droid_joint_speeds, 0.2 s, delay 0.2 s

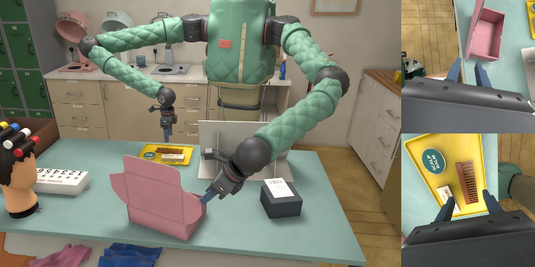R joints 79 60 -115 135 60 -71 161, 475 -248 973, 0 -1 -100, -98 -17 0, 65. L joints 78 25 -84 53 116 -73 -76, 1013 111 1102, -9 -58 -81, -99 13 2, 33. Torso joints 894. Base. Camera 1653 296 1638, -85 -27 -45, -30 95 0

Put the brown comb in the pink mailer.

[0.00, 0.01, 0.00, 0.01, -0.01, 0.00, 0.00, 0.41, 0.00, 0.01, 0.00, 0.01, 0.00, 0.00, 0.01, 0.70, 0.000, 0.000, 0.000, 0.00]
